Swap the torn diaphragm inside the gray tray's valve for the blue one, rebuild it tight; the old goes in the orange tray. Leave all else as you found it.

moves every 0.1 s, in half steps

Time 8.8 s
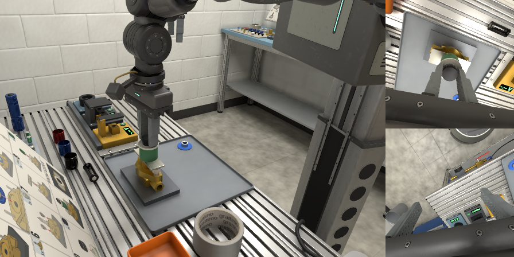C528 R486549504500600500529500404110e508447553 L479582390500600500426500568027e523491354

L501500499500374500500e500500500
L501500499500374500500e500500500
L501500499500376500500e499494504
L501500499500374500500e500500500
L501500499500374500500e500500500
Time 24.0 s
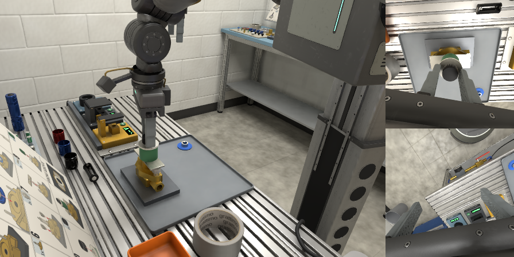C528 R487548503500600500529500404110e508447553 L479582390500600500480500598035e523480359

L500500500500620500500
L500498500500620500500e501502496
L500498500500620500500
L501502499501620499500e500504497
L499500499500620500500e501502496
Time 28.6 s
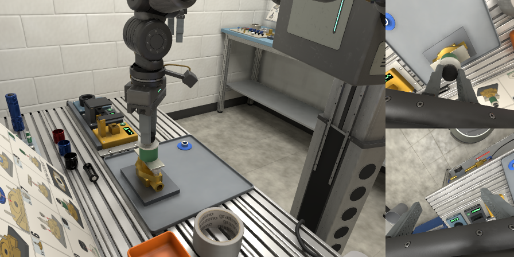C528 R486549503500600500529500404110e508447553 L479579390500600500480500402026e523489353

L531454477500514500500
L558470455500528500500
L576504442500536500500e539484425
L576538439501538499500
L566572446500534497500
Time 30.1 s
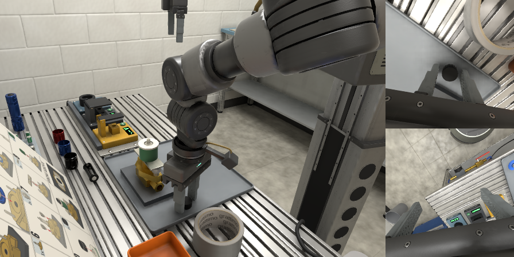C528 R487548503500600500529500404110e508447553 L502611373500600500445500416039e533507333

hold
hold
L500476500
L499450501500502500500
L493418505500504500500
L491402510499506499504e500428503
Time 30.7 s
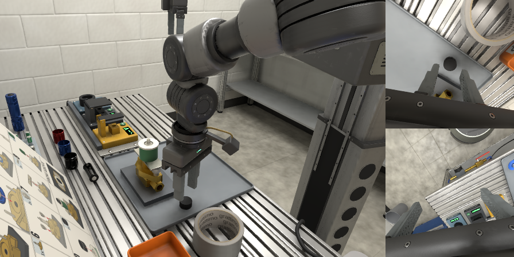C528 R487548503500600500529500404110e508447553 L501600373500600500444500417039e533501332

L480392517499510499500e497422513
L469394526499516499509e490422529
L453404538501524499500e484430542
L439418548501530499507
L427444558500536500500
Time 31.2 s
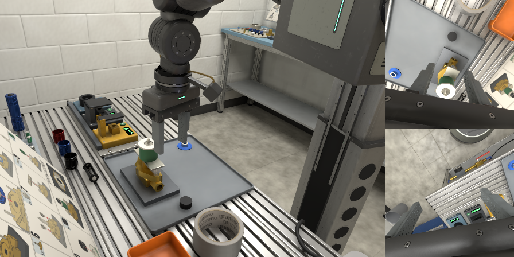C528 R487548503500600500529500404110e508447553 L490577382500600501430501429055e531483340

L422470561500538500500
L438502549500530500500
L459520531500520500500
L484522512
L496508502499502501503
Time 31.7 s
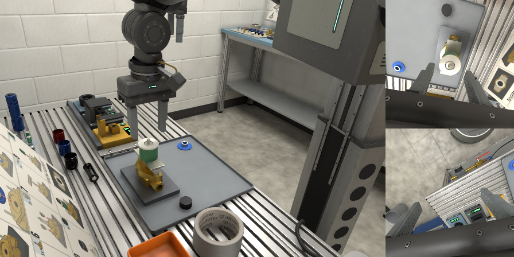C528 R486549504500600500529500404110e508447553 L479577391501600500417501444055e523484355

L501502499
hold
hold
hold
hold
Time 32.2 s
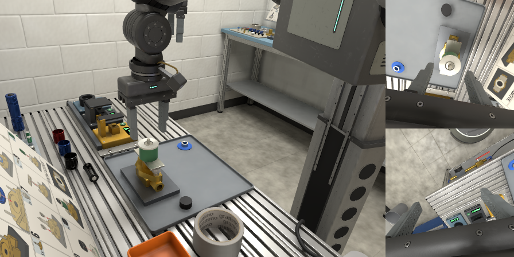C528 R486549504500600500529500404110e508447553 L479578391500600500417500443058e523484355

hold
hold
hold
L500516500
L500532500
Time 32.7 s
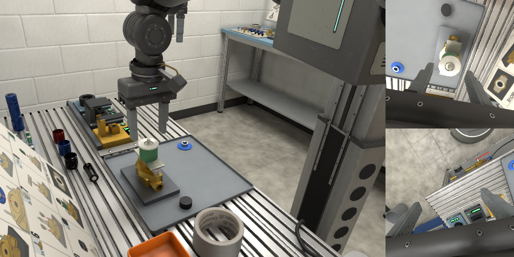C528 R487548504500600500529500404110e508447553 L479579390500600500418500443058e523484355

L500538500
L499526499
hold
L501504499
hold
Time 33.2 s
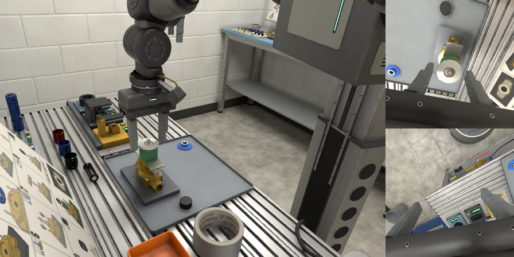C528 R487548503500600500529500404110e508447553 L479584390500600500418500443058e522488355

L500500500501500501483
hold
hold
hold
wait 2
L500482500
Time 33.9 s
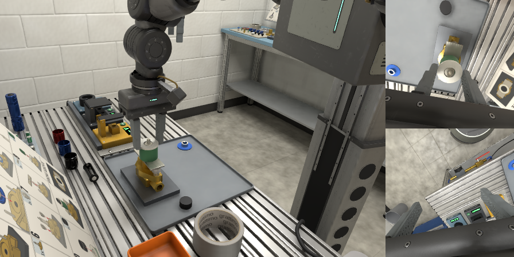C528 R487548504500600500529500404110e508447553 L479584390500600500418500443045e522489355

L501462501e504466504
L503438500e509450502
L513428498e514448494
L545440492
L578466484
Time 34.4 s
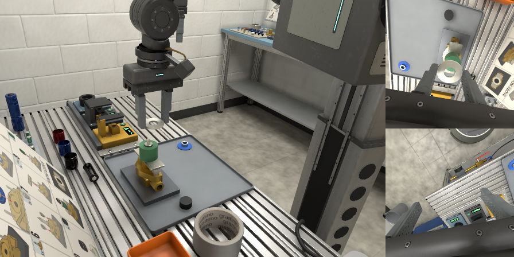C528 R486549504500600500529500404110e508447553 L484570390499600500418499443045e526478352

L601500477
L603526477500502497500
L595552480
L586570485e513542458
L570586487e505554470
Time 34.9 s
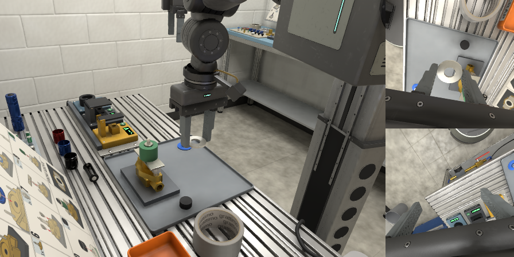C528 R487548503500600500529500404110e508447553 L507580385500600500417500444045e532482338

L557594489e500564479
L542602492e496576486
L531604492e495578493
L518598495
L510588498
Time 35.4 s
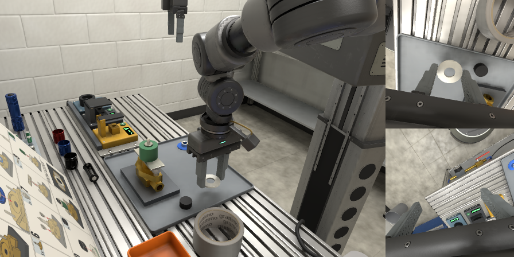C528 R487548503500600500529500404110e508447553 L515602383501600500417501444045e531500335

L504562501
L501538501501500501513
L500514500
hold
L500500500
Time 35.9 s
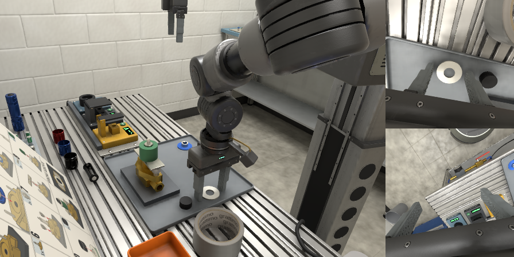C528 R487548503500600500529500404110e508447553 L516612383500600500417500444058e531507335

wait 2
L500478500
L499456501
L493426502
L486408504e501424501
L472398505
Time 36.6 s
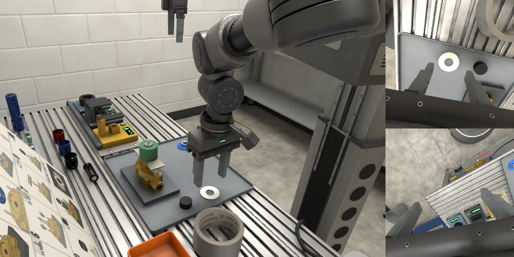C528 R487548503500600500529500404110e508447553 L515602383500600501417500444058e532498334

L458400508499500499500
L444410512
L429418514500500500497
L416436516500500500500
L406452518e476468557
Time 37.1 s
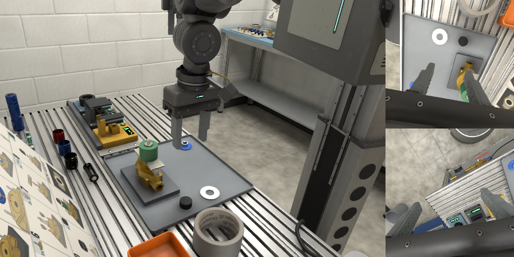C528 R487548503500600500529500404110e508447553 L502579386500600500417500444055e531483340

L401474522e469484568
L404492521
L426512514
L454524507
L480520501
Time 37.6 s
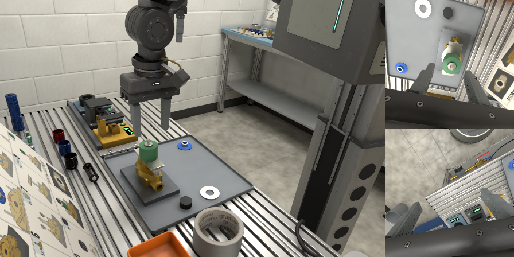C528 R486549504500600500529500404110e508447553 L481576390501600500417501444055e524483354

L493508499
hold
hold
hold
L500518500
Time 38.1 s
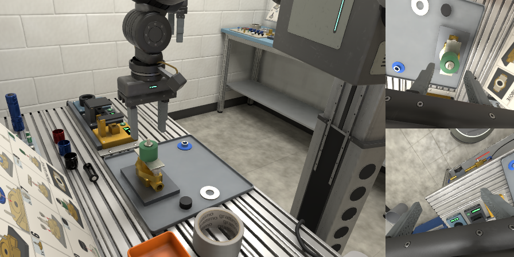C528 R487548504500600500529500404110e508447553 L479577390500600500417500444055e523484355

L500534500
L501548501
L500548500
L501542499
L500526500
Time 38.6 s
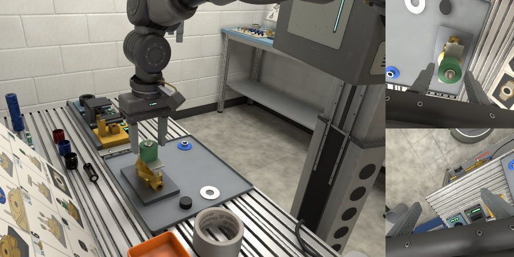C528 R486548503500600500529500404110e508447553 L479587390500600500417500444055e522491356

L500512500
hold
hold
L500500500500500500482
hold
hold
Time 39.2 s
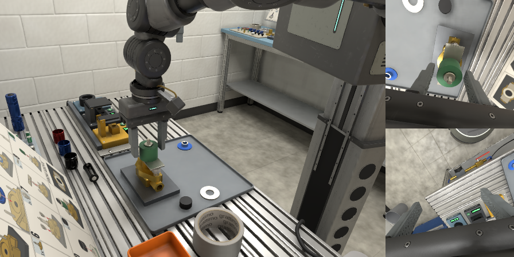C528 R487548503500600500529500404110e508447553 L479589390500600500417500444054e522492356

hold
hold
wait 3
L501480501
L501458501
L500440500e508454497
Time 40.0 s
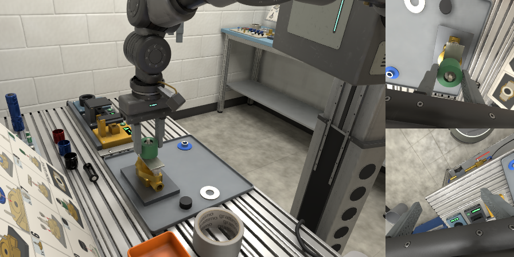C528 R486549503500600500529500404110e508447553 L479586391500600500417500444041e522490355

L501436499e508452499
L501428499e511448499
L506424502e514448496
L538432512e519450485
L575448524
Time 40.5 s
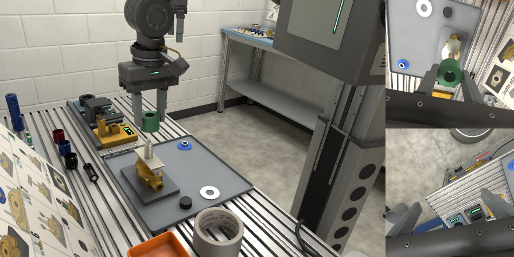C528 R486548503500600500529500404110e508447553 L480570391500600500417500444041e525477354

L603480532
L611508534
L613538536
L604558533e493534493
L591578530e485548505
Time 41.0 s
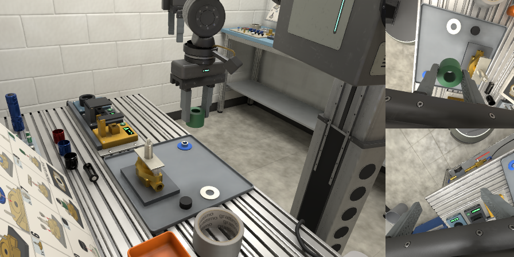C528 R487548503500600500529500404110e508447553 L504570399499600500417499444041e528479348

L580592528
L562604520
L546608514
L530608508
L517602505
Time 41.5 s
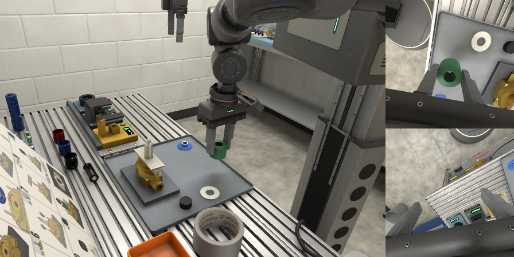C528 R487548504500600500529500404110e508447553 L520594404500600500417500444041e523499351

L509574502e496556510
L504546501499500501512e498532506
L501520501e498512506
L500506500
hold
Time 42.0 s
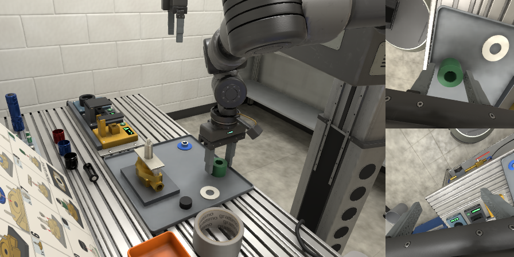C528 R487548504500600500529500404110e508447553 L522608405500600499417500444053e522508353

hold
hold
L500478500
L497452500
L487420497
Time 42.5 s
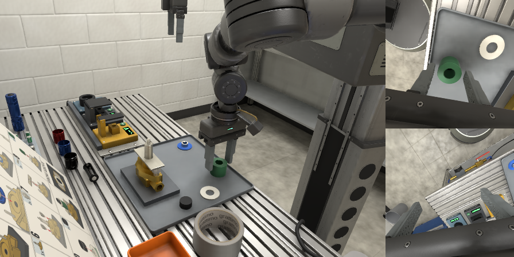C528 R486548503500600500529500404110e508447553 L522604404500600499417499444053e522504352

L475406492501500499500
L458400487
L442406481500500500497e516416485
L425418476500500500500
L412432473500500500495
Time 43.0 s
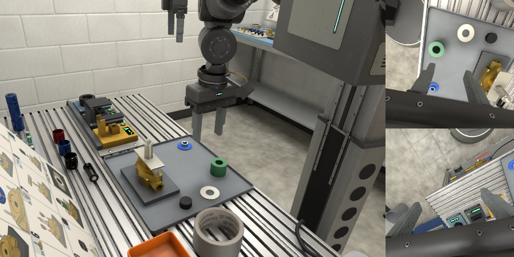C528 R487548503500600500529500404110e508447553 L510582401500600500417500444053e526485349

L402450469
L397466465
L394484465
L399500466e486504531
L423516475e484512534
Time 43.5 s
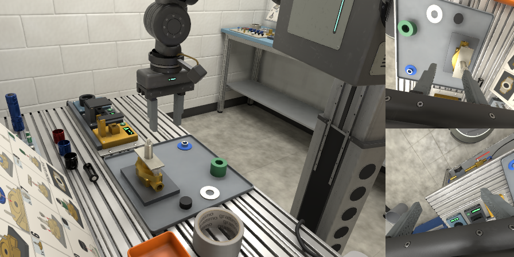C528 R487548503500600500529500404110e508447553 L486574393501600500417501444048e525482352

L448524483
L477520493499500501497
L491510498
hold
hold
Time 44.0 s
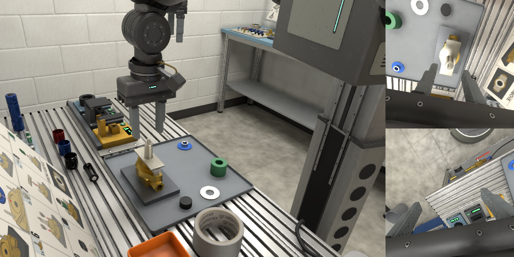C528 R486548503500600500529500404110e508447553 L479577390500600500417500444045e523484355

hold
hold
hold
L501516499500502500500
L501532499
L501548499
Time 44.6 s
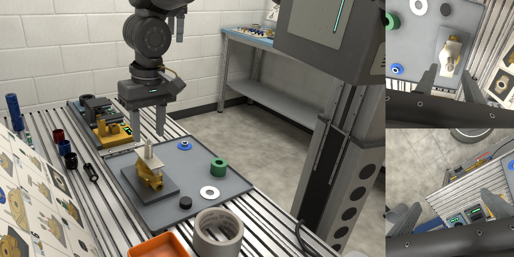C528 R487548504500600500529500404110e508447553 L479581390500600500417500445045e523486355

L500552500
L500556500
L500552500
L500540500
L501526501
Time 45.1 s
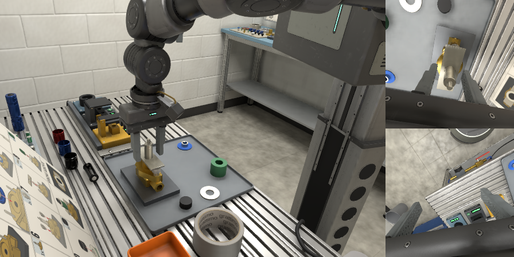C528 R486548503500600500529500404110e508447553 L479593390501600500417500445045e521495356

L500512500
hold
hold
L501500499501500501460
L501500499501500501460
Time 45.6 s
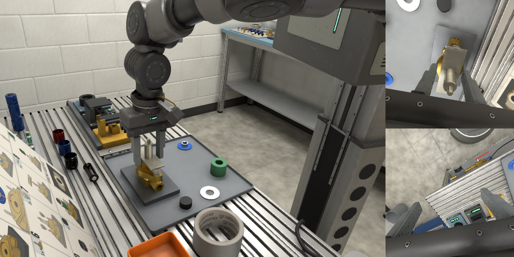C528 R486548503500600500529500404110e508447553 L479595390500600500417500445045e521496356

L500500500500500500460
L500498500500500500463
hold
hold
hold
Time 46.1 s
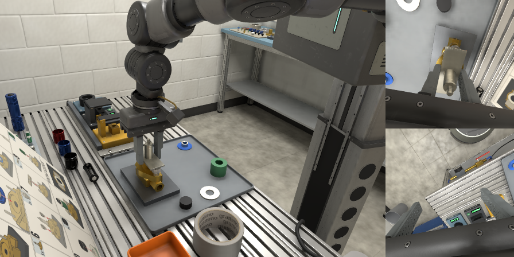C528 R486548503500600500529500404110e508447553 L479594390500600500417500445033e521496356

hold
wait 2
L500482500
L500462500
L500446500e503458503
L501442501
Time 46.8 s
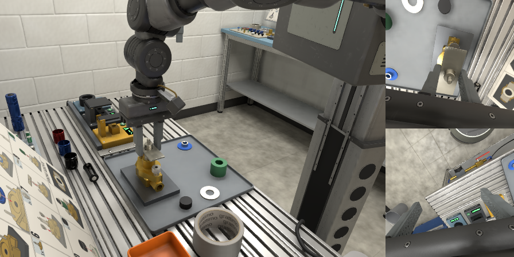C528 R486548503500600500529500404110e508447553 L479587390500600500417500445033e522492355

L501442501
L501440501
L504428501
L514422505
L547444520
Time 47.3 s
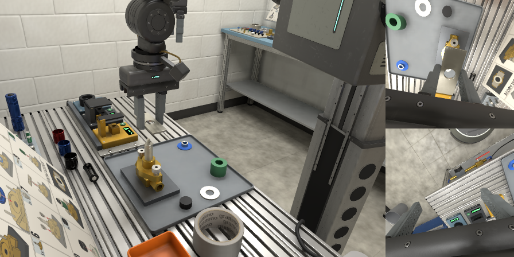C528 R486549503500600500529500404110e508447553 L481571391499600500417499445033e524481354

L578486532e513482479
L590534537
L580564533501498499500
L562590526
L547602520
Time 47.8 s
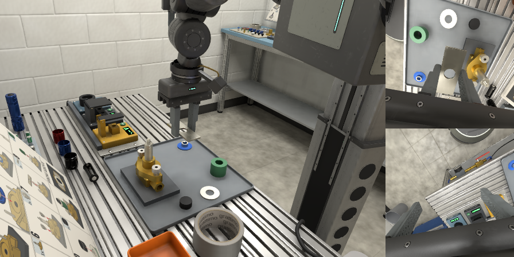C528 R487548503500600500529500404110e508447553 L499583399500600500417500444033e525485350

L533610514e485578514
L525612511
L516604506
L510590504500500500500
L503566500
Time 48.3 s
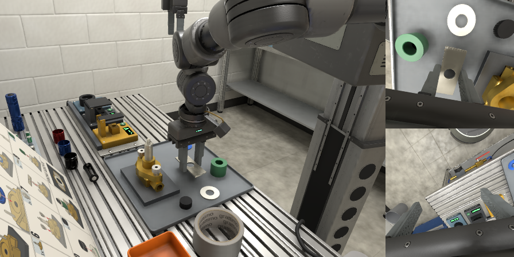C528 R487548503500600500529500404110e508447553 L504608401501600500417500444033e522505353

L500540500500500500513
L500516500
hold
hold
L500500500
hold
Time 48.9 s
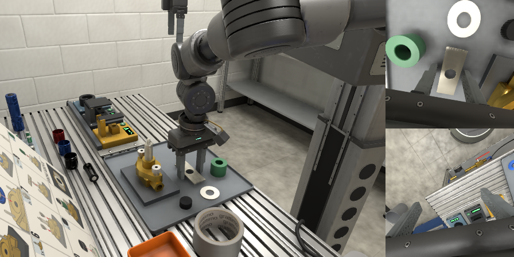C528 R487548504500600500529500404110e508447553 L504611401500600500417500444046e522509353

hold
hold
L501476499500502500500
Re500498500 L500450497499508501500e500456494
L494418495499532501500e501426493
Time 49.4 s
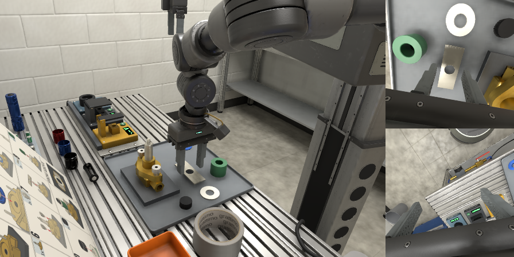C528 R486548503500600500529500404110e508447553 L504605401500600500415500447046e522505353

L490404491500558500496e505410491
L485404487501584499500e511410488
L482420484500600500494e511420496
L482438484500608500500e511434499
L481448483500610500500e511440502
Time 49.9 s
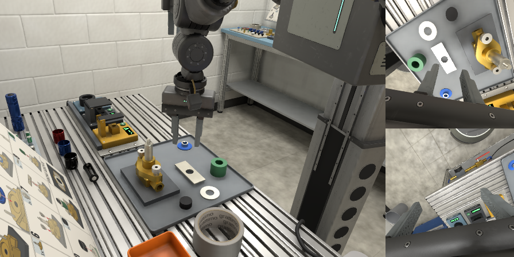C528 R487548503500600500529500404110e508447553 L500587398499600500401499512040e524485351

L482460481500610500500
L482466481500610500497
L482472481500610500500
L481478483500612500500e508462509
L481482483500610500500
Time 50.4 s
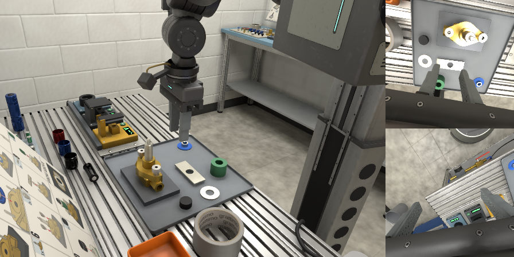C528 R487548503500600500529500404110e508447553 L495578393500600500460500592037e527475352

L481484483500610500496
L482486484500610500500e504492496
L483488483500612500500e504500490
L482492481500612500500e502500494
L482496481500610500496e502500494
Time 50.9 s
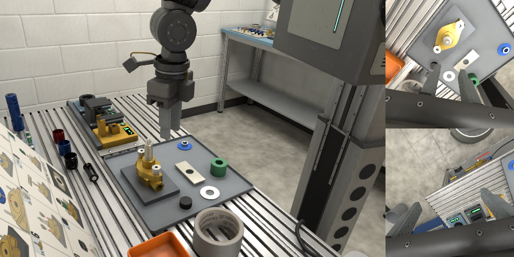C528 R487548503500600500529500404110e508447553 L491575388500600500550500586029e528472352

L481498483499610501500e501508493
L482500484500612500500e500508494
L481504483500612500500e498510496
L482508481500610500496e497514495
L483520483500606500500e495528490
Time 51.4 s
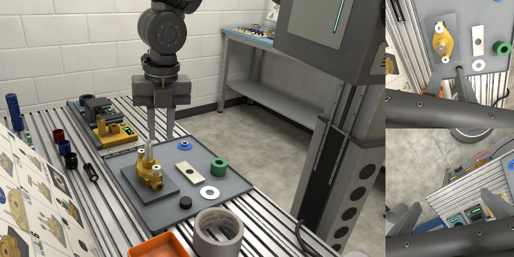C528 R487548504500600500529500404110e508447553 L486576384500600500599500511025e528474351

L485532484500598500500e493528496
L491554489500564500500e488548495
L496568496500528500500e487558497
L500562500e490554496
L500540500
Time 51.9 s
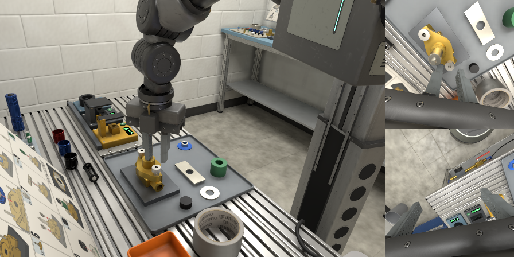C528 R486549503500600500529500404110e508447553 L484589383501600500596500473025e525485350

L500516500
hold
L500500500
hold
hold
L501514499
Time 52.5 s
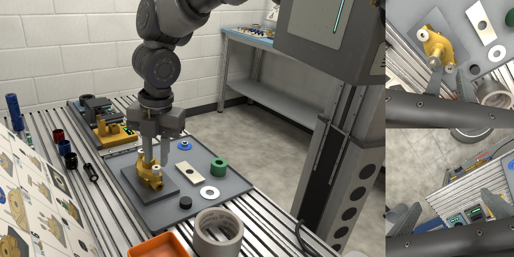C528 R487548504500600500529500404110e508447553 L484591383500600500596500473025e525487350

L501526499
L501530499
L500522500
hold
L500504500
